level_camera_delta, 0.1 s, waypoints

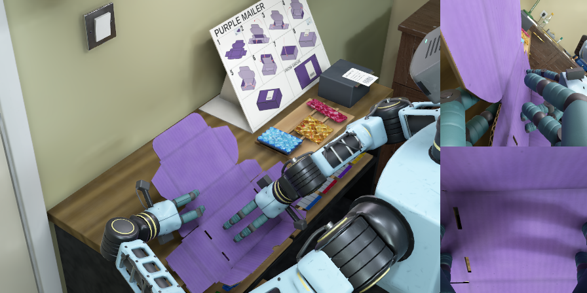R 81 1067 1143, -45 82 35, -63 -1 -78, 112, tips 18 -78 124, 19 77 124, -19 78 124, -19 -78 124. L -57 992 1097, 60 25 76, 71 -61 -36, 23, tips 19 19 131, 19 -21 131, -19 -18 131, -19 18 130. Base. Camera 1879, 0 61 80, 100 -1 0

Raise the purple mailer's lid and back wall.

R496508504500500500500t499501501i500499501m500499501r500501501 L519497486530513537492t500501500i500500501m500497500r500502500 B500501500
